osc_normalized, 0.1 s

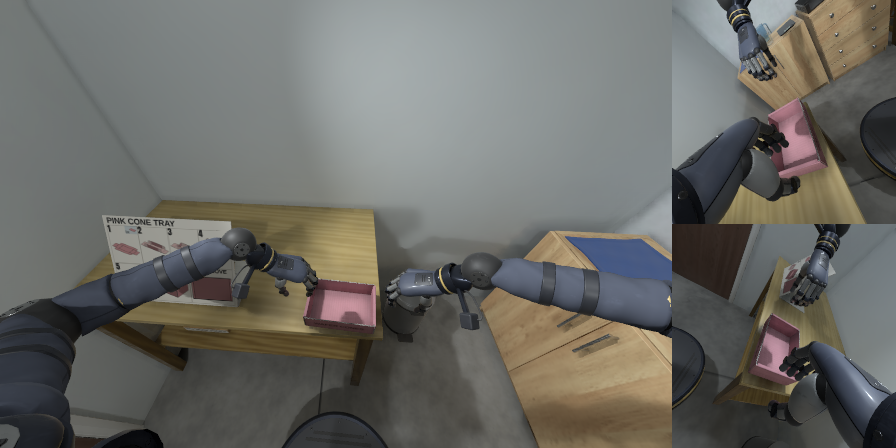R 419 -156 973, 0 1 -100, 26 96 1, 46, tips 15 17 124, 21 77 125, 4 77 125, -13 77 122, -27 80 110. L 438 139 971, 0 0 -100, -15 99 0, 46, tips 15 -17 125, 21 -78 126, 4 -78 126, -13 -78 121, -28 -80 109. Base. Camera 132 6 1541, 71 6 -70, 8 -100 0

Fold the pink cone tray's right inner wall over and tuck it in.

done
